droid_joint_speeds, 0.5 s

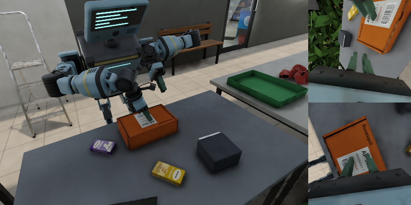R joints 132 17 -90 75 -76 74 -22, 605 4 103, 7 37 -93, 98 -17 0, 36. L joints 147 38 -97 129 -121 85 3, 533 126 172, 75 0 -66, -66 1 -75, 16. Torso joints 294. Base. Camera 1186 -231 572, -76 35 -54, 45 89 -6

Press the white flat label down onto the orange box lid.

[-0.04, 0.08, -0.04, 0.22, -0.13, -0.13, 0.12, 0.67, 0.06, 0.34, 0.11, -0.35, 0.48, -0.11, -0.73, 0.85, 0.000, 0.000, 0.000, 0.000]
